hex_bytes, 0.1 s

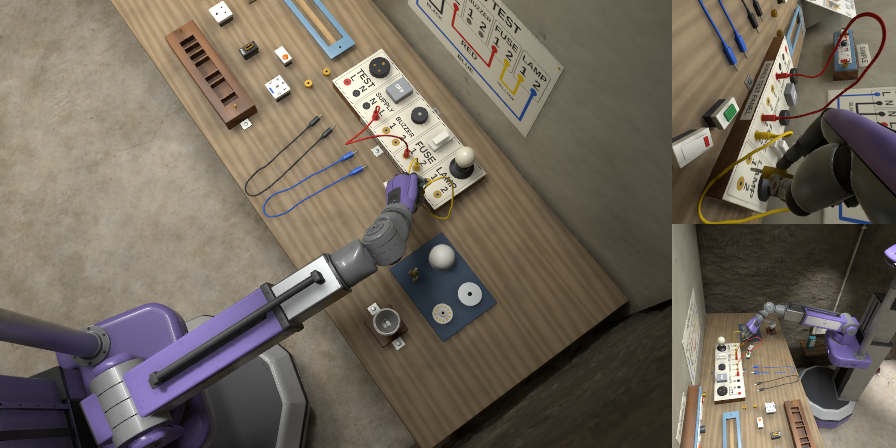R 106 1276 449, 62 75 22, -29 -5 96, 0, tips 16 42 122, 16 63 122, 7 33 71, -7 29 64, -17 31 57. Base. Camera 1391, -5 96 29, 100 6 0

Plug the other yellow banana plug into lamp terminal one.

7EB8828597A676F7B9FF8800800800800800800800800800800800800800800800800800800
